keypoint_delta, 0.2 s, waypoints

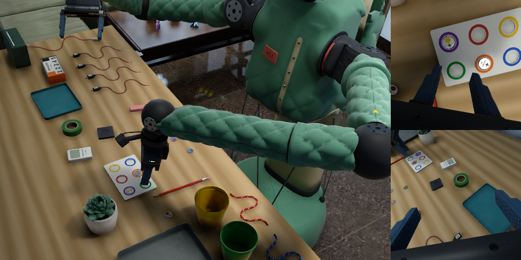R -338 759 1311, 1 55 -83, -100 -1 -1, 110. L -96 924 857, -19 98 -3, -8 1 100, 42. Camera 977, 3 66 75, 100 -5 0

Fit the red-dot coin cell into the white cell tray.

R500500500500501500500500500 L524499455516501503508502503
